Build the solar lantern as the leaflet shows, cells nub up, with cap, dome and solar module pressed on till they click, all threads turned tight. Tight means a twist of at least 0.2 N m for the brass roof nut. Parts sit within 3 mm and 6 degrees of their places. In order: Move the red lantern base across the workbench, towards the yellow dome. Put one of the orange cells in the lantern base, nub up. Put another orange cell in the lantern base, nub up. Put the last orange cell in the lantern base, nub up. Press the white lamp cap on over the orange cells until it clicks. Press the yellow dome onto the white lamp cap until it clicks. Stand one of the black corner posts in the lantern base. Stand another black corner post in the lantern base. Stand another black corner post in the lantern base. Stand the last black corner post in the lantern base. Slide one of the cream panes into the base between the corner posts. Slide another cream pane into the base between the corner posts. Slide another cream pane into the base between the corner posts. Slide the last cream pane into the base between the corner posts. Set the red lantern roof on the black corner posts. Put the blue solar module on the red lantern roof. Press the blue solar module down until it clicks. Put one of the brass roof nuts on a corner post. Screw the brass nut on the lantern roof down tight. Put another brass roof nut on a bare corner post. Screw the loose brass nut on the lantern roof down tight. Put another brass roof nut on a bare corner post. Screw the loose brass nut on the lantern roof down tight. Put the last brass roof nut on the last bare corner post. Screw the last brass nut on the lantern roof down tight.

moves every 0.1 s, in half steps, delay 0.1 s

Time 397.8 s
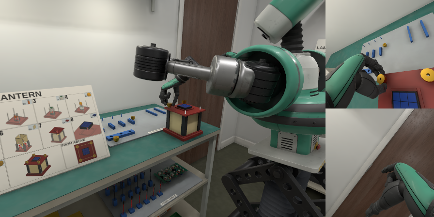C517 R597519568459576550452435559072t516488623i515606623m506544574r490540566l479539559e704511491 L511562476500600500580500440022t515473624i524437626m506434625r490460566l479461559e490508384

L499500498502614499500t501485497i499506498m500507498r500500497l500500497
L499498498502612499500t500486496m500506498e499512428
L500498500503606501500i499507498m500506498r500500497l501500498
L498496501504600500500m500507498r500500497l501499498
L498496501503596498500l501499498
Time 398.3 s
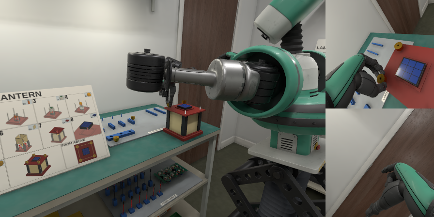C517 R597519568459576550452435559072t516488623i515606623m506544574r490540566l479539559e704511491 L512562475499600499503499400018t515470624i524437625m506436625r490460562l479461556e490511370

L498496501502594499500r500500497l500500498
L498498501502596499500l500500498e498512543
L498498501502604499500
L499496503502612499500t499487496r500499498l500499498
L501496502499616498500
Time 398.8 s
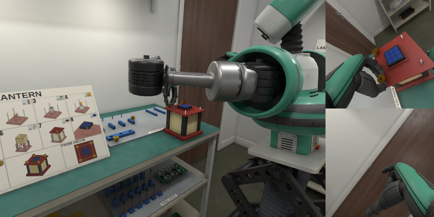C517 R598519568459576550452435559072t516488623i515606623m506544574r490540566l479539559e704511491 L511562475499600500418499443018t516470624i524437625m506437625r490460559l479460553e489517380

L501496502499616498500e519504607
L501498502500616500500m500506497r499499498l500499499e528488609
L503496501500604500500t499491498i499505499m500504498r500499499
L503496501499560498500t500498500i500502500m500501500r500500501
L503498501497508499500t500501500i500499500m500499500l500501501
